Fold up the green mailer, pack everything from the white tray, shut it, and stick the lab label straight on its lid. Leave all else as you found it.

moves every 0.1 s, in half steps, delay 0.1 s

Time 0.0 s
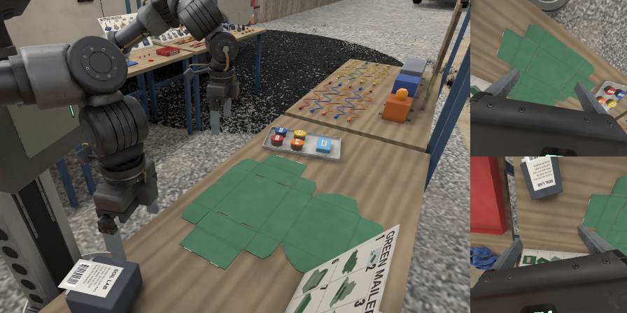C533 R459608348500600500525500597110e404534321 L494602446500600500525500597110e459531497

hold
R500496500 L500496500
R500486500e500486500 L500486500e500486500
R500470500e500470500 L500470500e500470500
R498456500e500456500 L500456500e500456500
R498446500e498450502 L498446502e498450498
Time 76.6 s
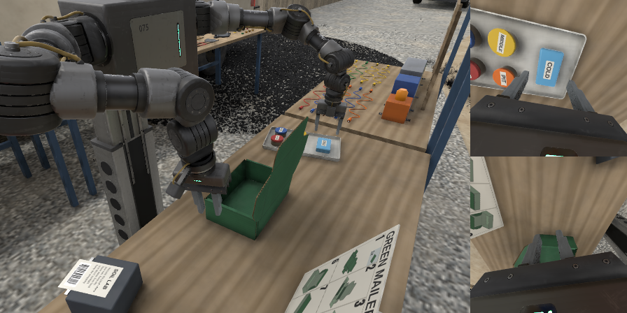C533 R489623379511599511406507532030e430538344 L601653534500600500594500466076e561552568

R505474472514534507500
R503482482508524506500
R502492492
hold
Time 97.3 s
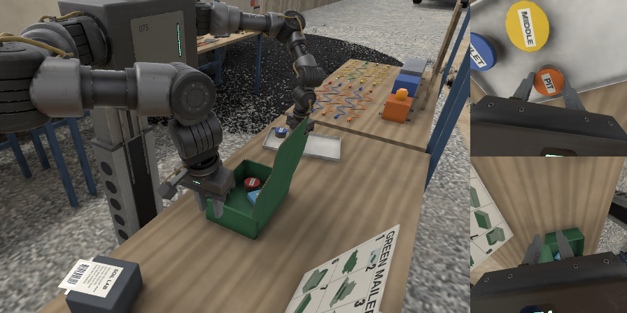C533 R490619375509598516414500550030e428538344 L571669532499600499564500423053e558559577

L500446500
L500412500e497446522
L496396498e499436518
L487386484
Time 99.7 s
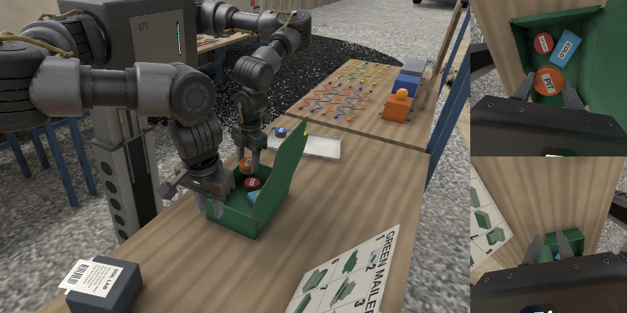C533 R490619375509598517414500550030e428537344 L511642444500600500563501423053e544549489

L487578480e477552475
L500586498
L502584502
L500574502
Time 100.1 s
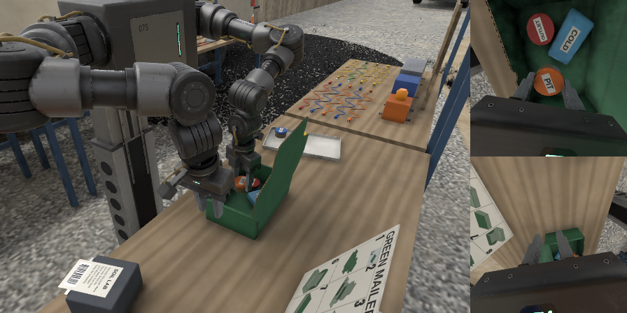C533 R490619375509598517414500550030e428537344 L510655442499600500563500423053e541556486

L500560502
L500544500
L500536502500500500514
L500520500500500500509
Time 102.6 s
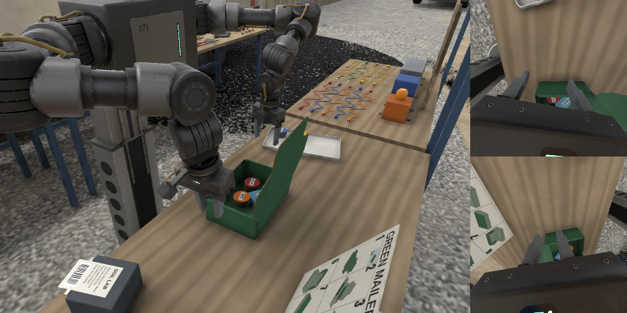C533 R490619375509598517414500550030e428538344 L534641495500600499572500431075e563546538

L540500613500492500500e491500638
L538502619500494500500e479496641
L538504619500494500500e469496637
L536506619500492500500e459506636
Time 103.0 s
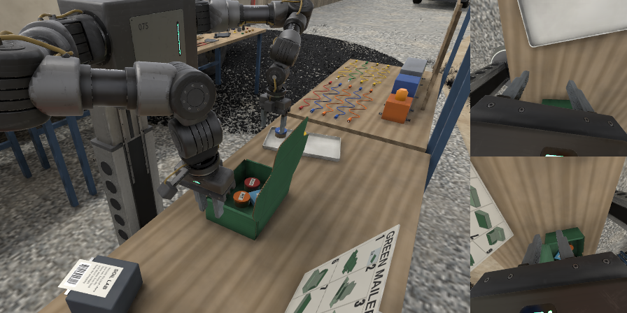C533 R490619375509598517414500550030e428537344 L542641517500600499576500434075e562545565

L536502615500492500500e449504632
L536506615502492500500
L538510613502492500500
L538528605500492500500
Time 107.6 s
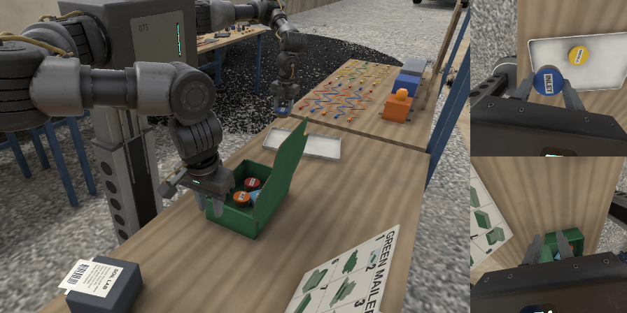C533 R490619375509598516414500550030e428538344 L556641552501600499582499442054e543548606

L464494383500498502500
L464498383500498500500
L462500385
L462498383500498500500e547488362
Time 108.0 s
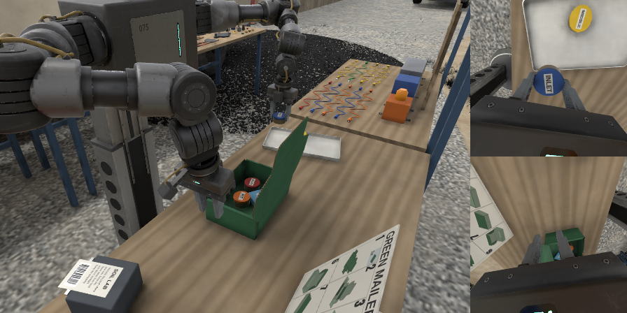C533 R490619375509598516414500550030e428538344 L549639530500600500583500444054e555546586

L464498381e539478354
L466498383500496500500e527478355
L464498383
L464498383
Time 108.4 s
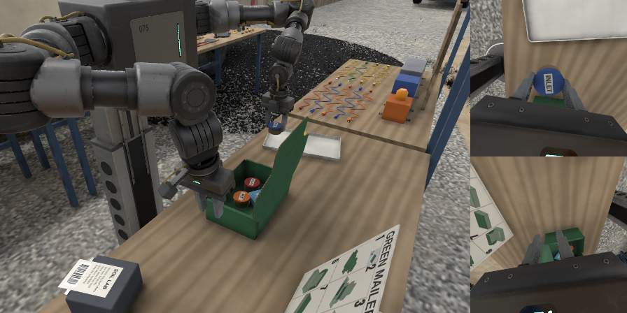C533 R490619375509598516414500550030e428538344 L542639508500600500583500445054e563544558

L464500387498498500500
L464498385
L464498385500498500500e484500381
L464498383500498500500e474498379
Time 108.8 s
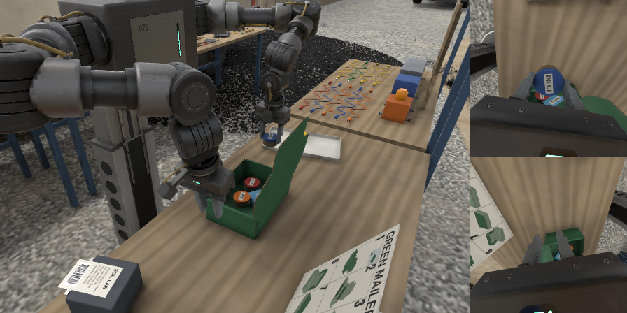C533 R490619375509598516414500550030e428538344 L535638486500600500584500446054e563545533

L464498383e468498385
L464498383498496500500e462506393
L464498383e456502396
L466500385e450508400
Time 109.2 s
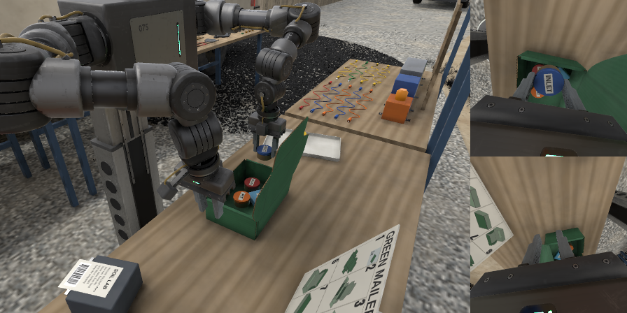C533 R490619375509598516414500550030e428538344 L528638463500600500585500448054e557545510

L466498385500498500500e446514402
L464498385
L464502389
L470520403498498498500
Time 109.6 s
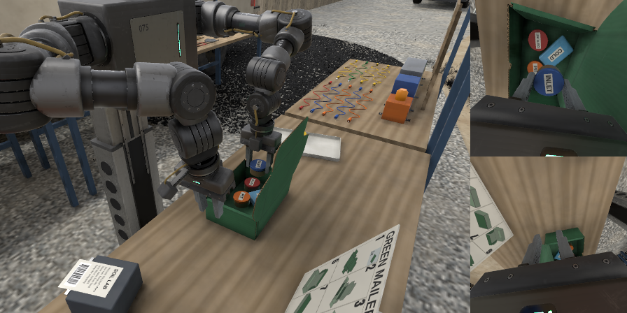C533 R490619375509598516414500550030e428538344 L521638441499600501586501449054e546547491

L475544423
L486568456
L495578484
L502586500
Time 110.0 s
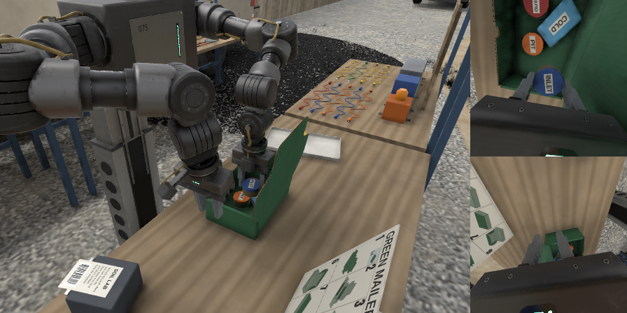C533 R490619375509598517414500550030e428538344 L516645425500600500587501450054e534553478

L502584504
L500572502
L500558500
L500542500e488524494
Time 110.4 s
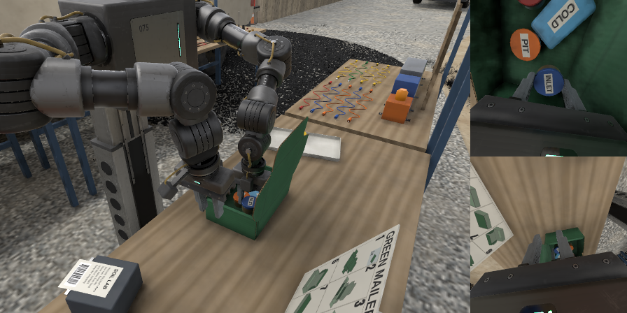C533 R490619375509598516414500550030e428538344 L516661425499600500587500450054e531564477

L500532502500500500514e490516496
L500518502500500500509
hold
L500500500
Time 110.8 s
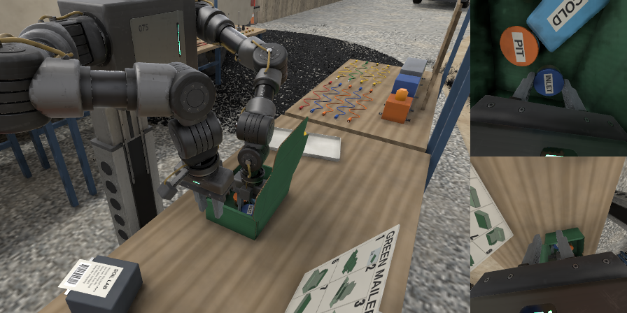C533 R490619375509598517414500550030e428538344 L516668425499600500587501450055e529568476

hold
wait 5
L500500502
hold
hold
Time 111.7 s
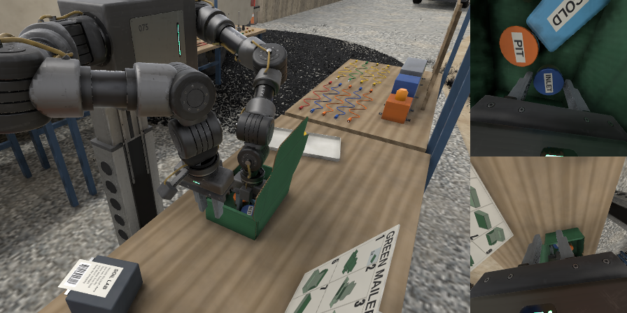C533 R490619375509598517414500550030e428538344 L516668425500600500587500450063e529568476

hold
L500478502
L500452500
L500418500
L500402504
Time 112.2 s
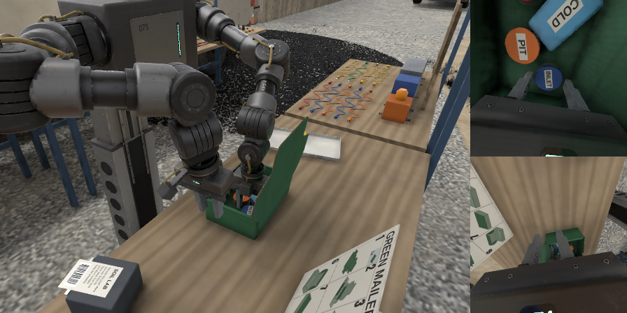C533 R490619375509598517414500550030e428538344 L516663425500600500587500450063e530566477

L507394516500502500500
L515402531500504500500e539418529
Re500502500 L532434563500510500500e552422550
L545468590502514500504e563446570
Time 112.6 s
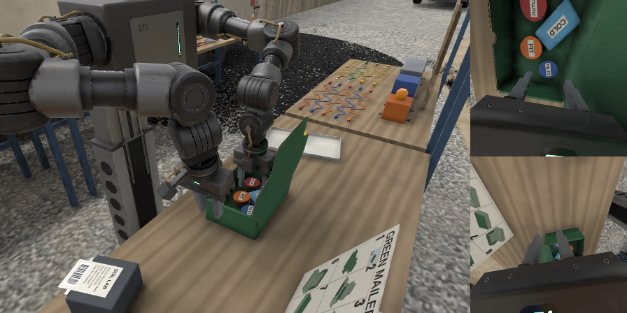C533 R490619375509598517414500550030e428538344 L518643429500600499586499448063e537553480

Re498494500 L550494606502516502500e569474586
L552498608500516502500e566486596
L552498608500516502500e560484598
L550498606500518500505
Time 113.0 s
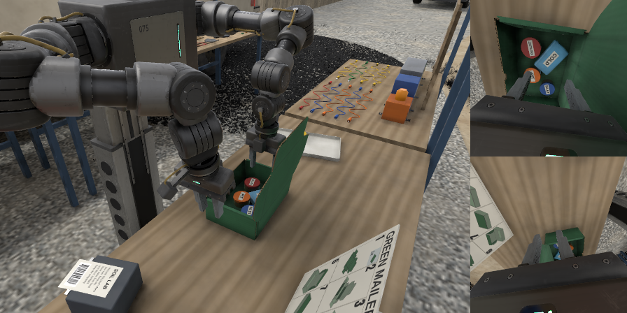C533 R490619375509598517414500550030e428537344 L527641448500600499580500440067e549545495

L550498606502518500500
L550500606502516500503
L552498606502516500500
L552500606500516500500
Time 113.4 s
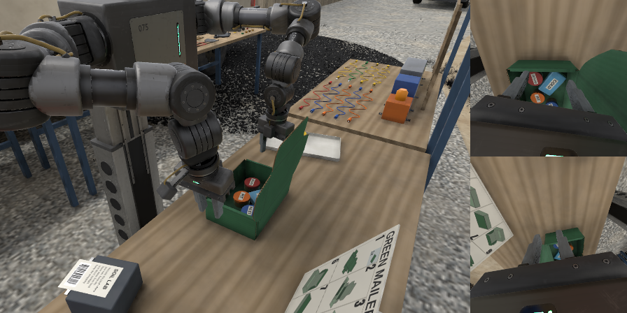C533 R490619375509598517414500550030e428537344 L537641469500600500572500431075e558542515

L552500608500518500500e522486611
L550500608500516500500
L550500606500516500500
L550500606500516500500
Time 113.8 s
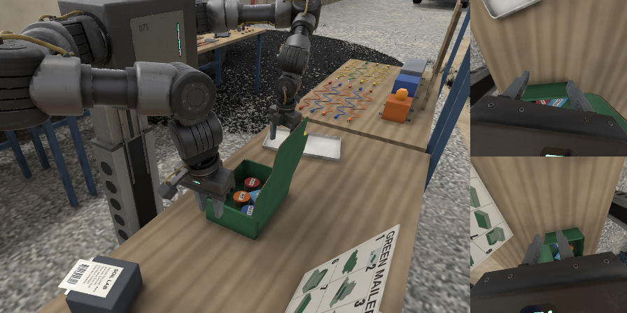C533 R490619375509598517414500550030e428537344 L547641489500600499564499423075e563540537

L550502606502516500500
L548502606502516500500e490490608
L548502606500516500500e482498607
L550502604500516500500e476514615
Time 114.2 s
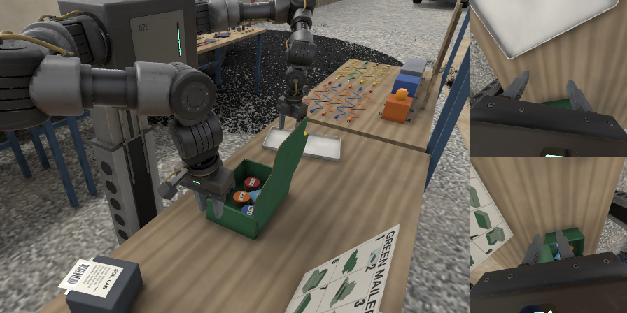C533 R490619375509598517414500550030e428537344 L557641510500600500555500416075e563540559

L548504606500516500500e470520611
L550504608500516500500e468508597
L550506606500516500500e465504589
L550510602502516500500e465522583
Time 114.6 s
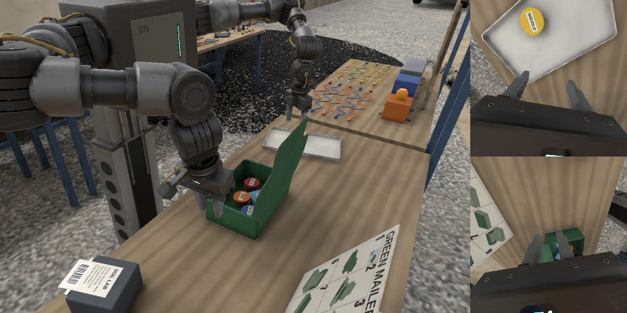C533 R490619375509598517414500550030e428537344 L567642530499600499546500411075e557542580

L546532596502516500500e470534567
L543548584500514498500e476530547
L536554565500512498500
L526548545500508498500
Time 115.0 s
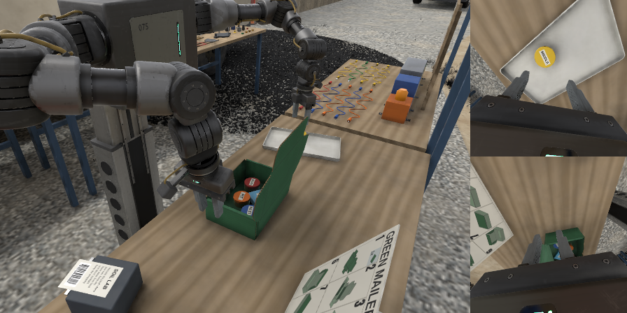C533 R490619375509598516414500550030e428537344 L576650550499600499536500407075e551548594

L513528522
hold
hold
hold
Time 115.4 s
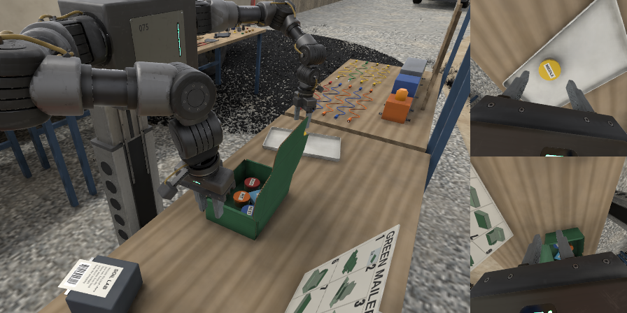C533 R490619375509598516414500550030e428537344 L578654553500600499534500406075e550549595

hold
L502500500500502500500
L502502500
L502520498
L500540496
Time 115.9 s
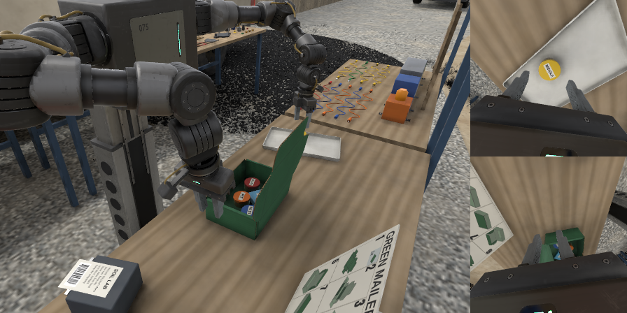C533 R490619375509598516414500550030e428537344 L578654553500600499533499406075e550549595

L500556496
L502560498e509540480
L500554500e504538488
L500542500
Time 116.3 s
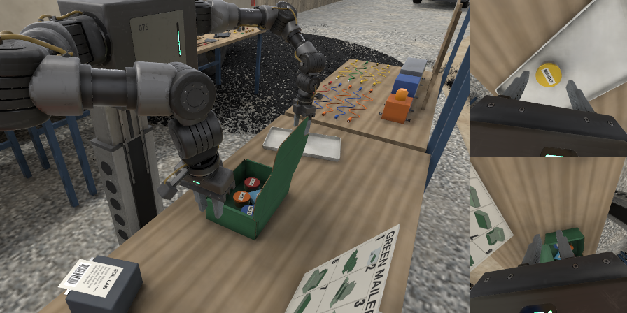C533 R490619375509598516414500550030e428537344 L578663552500600500533500406075e552554591

L500522500
hold
hold
L500500500500498500466
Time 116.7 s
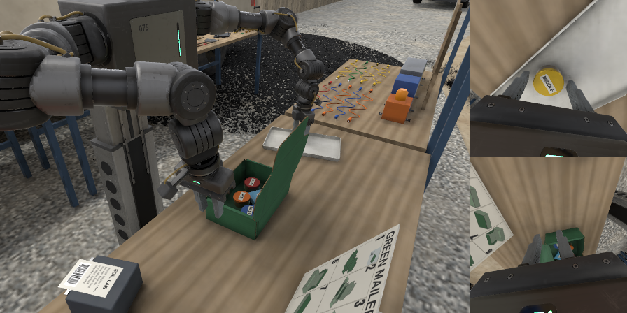C533 R490619375509598516414500550030e428537344 L578669552500600499533500406075e552558590

L500500500
hold
hold
hold
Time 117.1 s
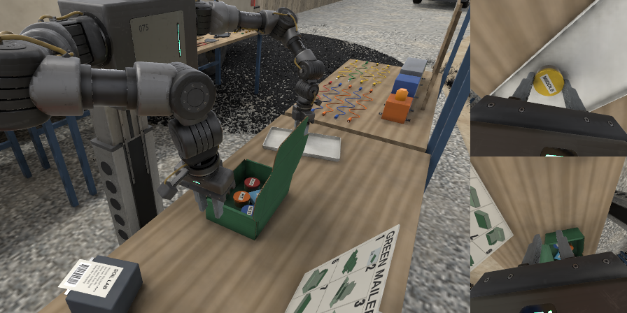C533 R490619375509598516414500550030e428537344 L578669552500600499534500406054e552558590

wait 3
L500476500
L500450500
L500418500
L498400498
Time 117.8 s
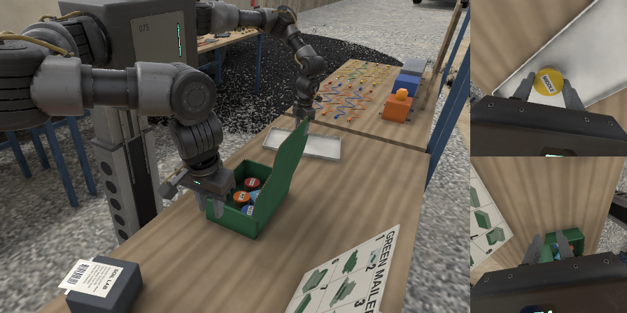C533 R490619375509598516414500550030e428537344 L578663552500600499534499406054e552556592

L492390488
L483396473
L466422445
Re500502500 L453450420e525474459
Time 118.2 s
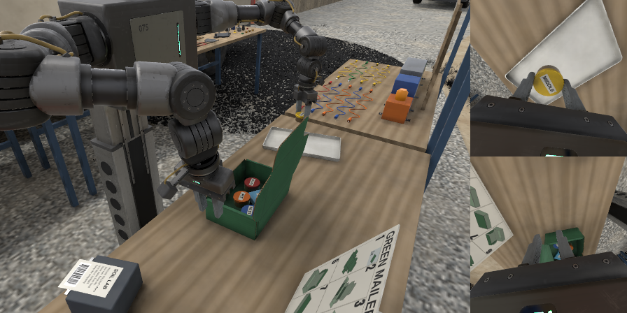C533 R490619375509598516414500550030e428537344 L575641547500600499534499406054e550546596

L440478402e534486437
L438490398e537488425
L436498398
L438498398
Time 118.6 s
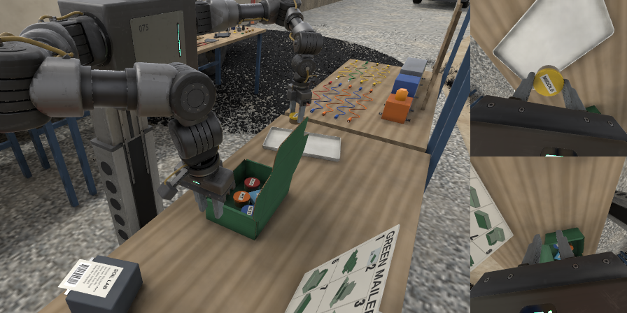C533 R490619375509598517414500550030e428538344 L565638531500600500534500406054e555544587

L436502400500498502500
L438498398
Re500502500 L436498398e524500389
L436498398e518500383
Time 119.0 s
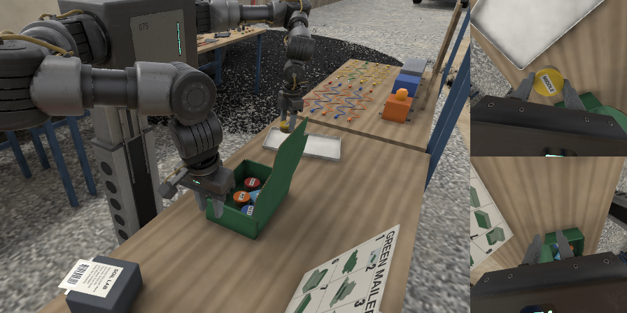C533 R490619375509598516414500550030e428537344 L553638511500600500535500406054e561545569

L438498400e512498381
L438498400500498500500e505484376
L438498400e495480368
L438500402e489490376
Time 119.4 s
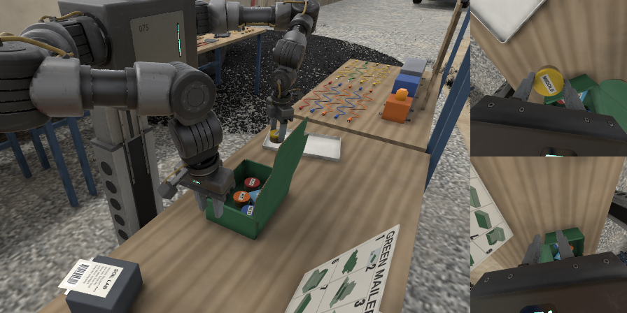C533 R490619375509598516414500550030e428538344 L541638492500600500535500407054e564544545

L438498400e482502383
L438498400e472504381
L438500400
L438498400
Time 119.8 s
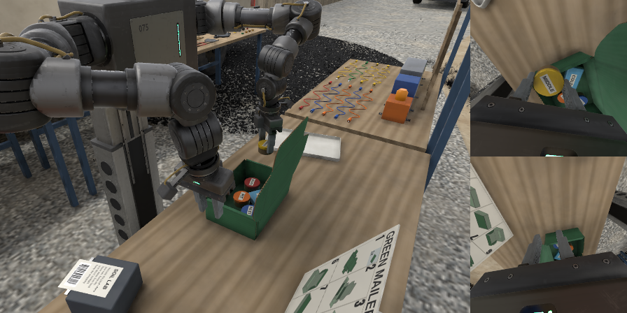C533 R490619375509598516414500550030e428538344 L529638472500600500536501407054e560543521

L436500400498498500500
L438498398
L438498400
L436498400e432490400
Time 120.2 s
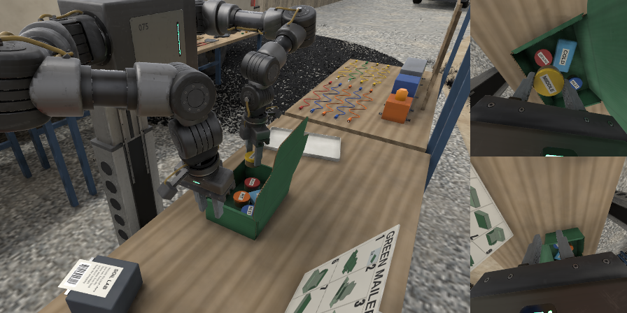C533 R490619375509598516414500550030e428537344 L517638453500600500536500407054e552545500

L436500400e426476403
L440504404e423486411
L451522420e433516430
L464548441500498500500
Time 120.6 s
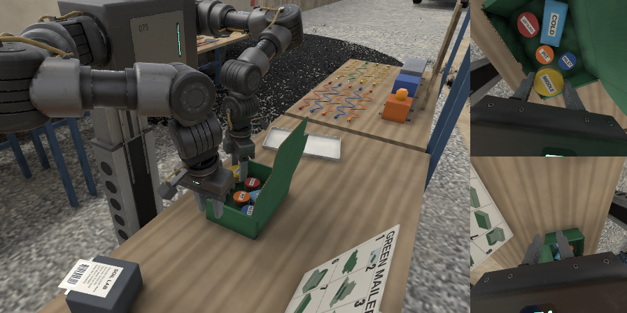C533 R490619375509598517414500550030e428538344 L505639434500600500536500407054e538543481

L483570469
L494578488
L500582500
L500580502
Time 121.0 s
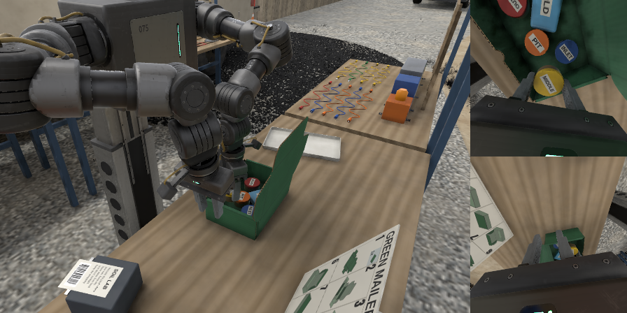C533 R490619375509598517414500550030e428538344 L501652428499600500537501407054e529552474

L502570502
L500554500e494552508
L500542502e494548506
L500532502498500500515e498536508
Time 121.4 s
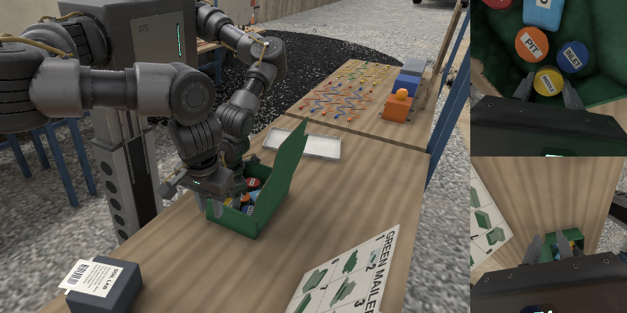C533 R490619375509598517414500550030e428538344 L501665428499600500537500407054e527563473

L500518502498500498509e498522504
L500506502500500500500
L500500500
hold
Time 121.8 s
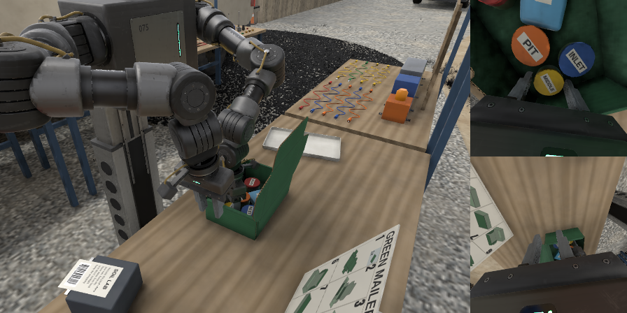C533 R490619375509598516414500550030e428538344 L501668428500600500537500407063e527569475

hold
hold
L500476500
L500450500
L500418500
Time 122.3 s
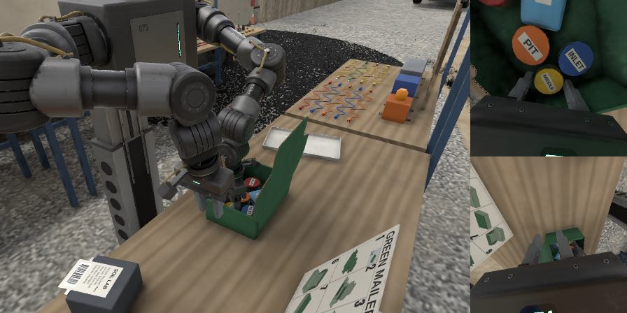C533 R490619375509598517414500550030e428538344 L501666428499600500537500407063e527568474

L500400504
L508390512500496500500
L517392523498490502492e539412527
L536408545496482506500e558406552
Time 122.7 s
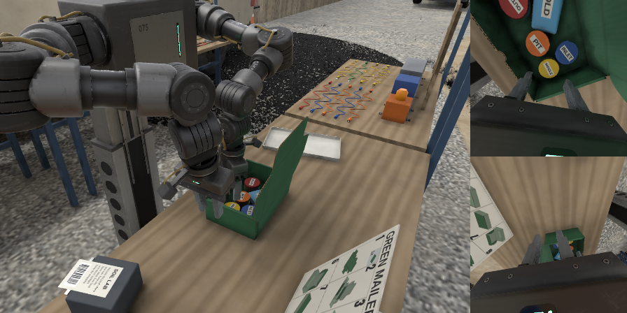C533 R490619375509598517414500550030e428538344 L503644430499600499540499408063e534552477

R504498504 L552424564494474508487e571416577
R521492513504500500500 L565438578492468510500
R545484526510500500500 L567442580492466510494
R574474539514500499500 L567444580492466512500
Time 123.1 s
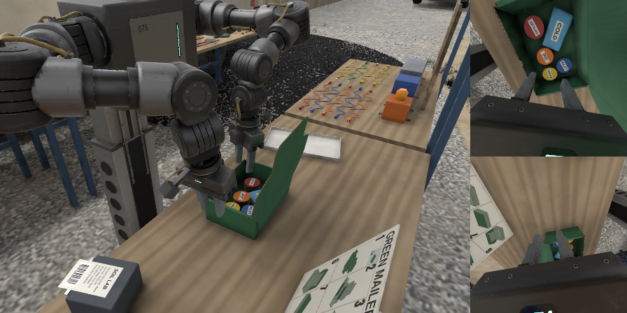C533 R492618376510598518414499550030e429538344 L512632441495600494554497416044e544541489

R590470551518500501500 L565444580492466512495
R600466556520500501500 L565444580492466510500
R598468556520502501500e584490541 L567444578494468510491e541468629
R580486545516502499500e565496536 L571446573492468512500e531470631
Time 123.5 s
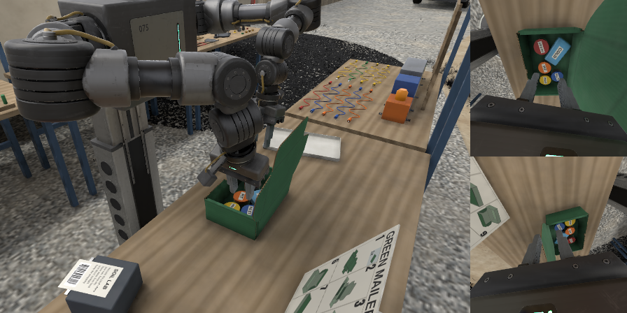C533 R510613385509595530414492550030e442537349 L525621456491599487572497430032e557536514

R553506530510502500500 L577450567492468512500
R525514515506500500500 L588460549493472514500
L599472526495478516500
L606490498495488518500
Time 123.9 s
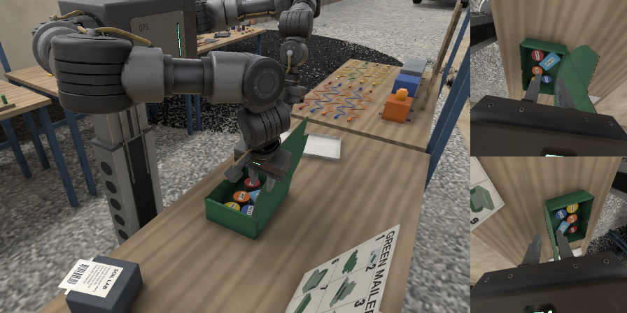C533 R519613391509593536414488550030e453537355 L541612467485597479584501446030e562532538

L601506480497494518500
L585512473497498514500
L565510476496498510500
L536506487
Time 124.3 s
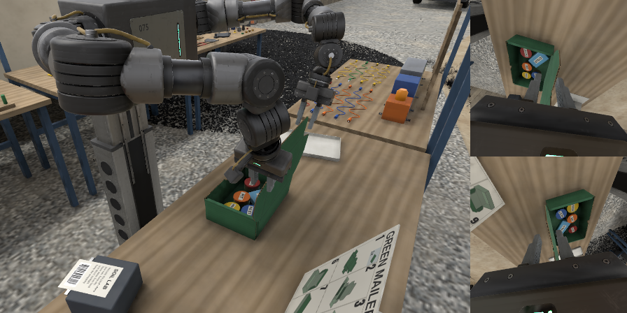C533 R519613391509593536414489550030e453537355 L559613464475594476586510450030e563535541

L512502496498500502500
hold
hold
hold
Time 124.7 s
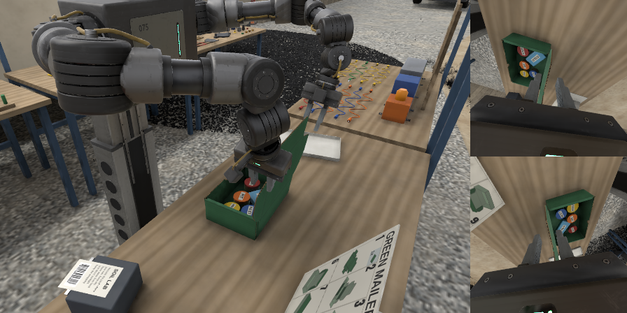C533 R519613391509593536414489550030e453537355 L562613463473593475586511449030e563536539

hold
L500500498
L500500498
hold
